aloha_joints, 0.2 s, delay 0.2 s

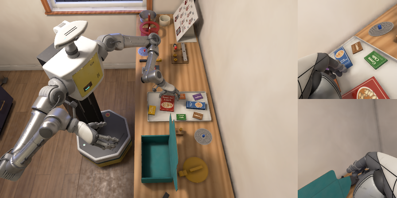R joints 24 80 22 132 -104 74 -88, 493 -270 1333, 44 65 -62, 87 -47 14, 104, tips 9 -10 133, 25 112 135, 7 113 135, -11 113 131. L joints 33 63 -59 132 20 -87 99, 550 278 941, 5 -7 -100, -91 -41 -1, 104, tips 8 14 131, 25 -116 133, 7 -116 134, -11 -117 129. Torso joints 795. Base. Camera 841 -523 2194, -28 48 -83, 87 50 0
[0.571, 1.096, -1.021, 2.298, 0.347, -1.512, 1.729, 1.00, 0.008, 0.014, 0.131, 0.025, -0.116, 0.133, 0.007, -0.116, 0.134, -0.011, -0.117, 0.129, 0.415, 1.389, 0.379, 2.299, -1.815, 1.295, -1.529, 1.00, 0.009, -0.010, 0.133, 0.025, 0.112, 0.135, 0.007, 0.113, 0.135, -0.011, 0.113, 0.131, 0.795, 0.000, 0.000, 0.000]

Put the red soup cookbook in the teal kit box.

[0.559, 1.072, -1.050, 2.272, 0.304, -1.505, 1.710, 1.00, 0.008, 0.014, 0.131, 0.025, -0.116, 0.133, 0.007, -0.116, 0.134, -0.011, -0.117, 0.129, 0.414, 1.388, 0.380, 2.300, -1.816, 1.295, -1.529, 1.00, 0.009, -0.010, 0.133, 0.025, 0.112, 0.135, 0.007, 0.113, 0.135, -0.011, 0.113, 0.131, 0.795, 0.000, 0.000, -0.001]
